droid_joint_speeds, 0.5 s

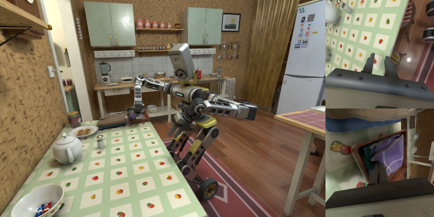R joints 112 19 -128 99 -78 100 80, 402 -215 786, -14 -65 -74, -14 -73 67, 2. L joints 116 95 -103 114 110 -69 -84, 403 356 880, 42 -44 -80, -86 9 -50, 29. Torso joints 237. Base. Camera 796 984 1268, -45 -84 -31, -87 48 -4

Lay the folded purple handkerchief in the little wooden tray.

[0.08, 0.04, 0.03, 0.01, 0.04, 0.07, -0.06, 1.00, 0.00, 0.00, 0.00, 0.00, 0.00, 0.00, 0.00, 0.74, 0.000, 0.000, 0.000, 0.000]
